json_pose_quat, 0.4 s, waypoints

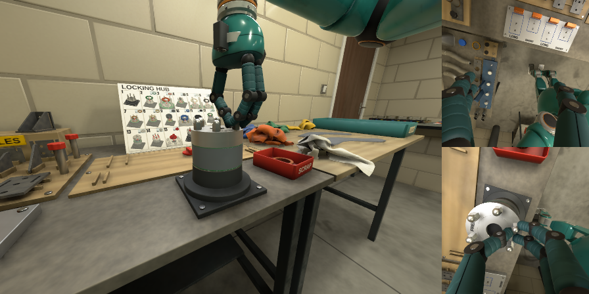R 366 -252 999, 0 0 -100, -99 -15 0, 1, tips 0 -12 145, 12 11 146, -12 2 144. L 339 403 1263, 0 0 -100, 0 -100 0, 126, tips 0 75 145, 12 -74 147, -12 -74 147. Base. Head -40 15. Camera 175 -60 1019, 74 -62 -26, -64 -77 0
{"right": {"position": [0.366, -0.252, 0.999], "rotation": [0.001, -0.758, 0.652, -0.002], "gripper": 0.001, "thumb": [0.000, -0.012, 0.145], "index": [0.012, 0.011, 0.146], "middle": [-0.012, 0.002, 0.144]}, "left": {"position": [0.339, 0.403, 1.263], "rotation": [0.000, 1.000, 0.000, 0.002], "gripper": 0.126, "thumb": [0.000, 0.075, 0.145], "index": [0.012, -0.074, 0.147], "middle": [-0.012, -0.074, 0.147]}, "base": [0.000, 0.000, 0.000], "head": [-0.698, 0.262]}

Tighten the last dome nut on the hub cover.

{"right": {"position": [0.369, -0.252, 0.999], "rotation": [0.000, -0.517, 0.856, -0.002], "gripper": 0.000, "thumb": [0.000, 0.001, 0.139], "index": [0.012, -0.001, 0.141], "middle": [-0.012, -0.002, 0.142]}}
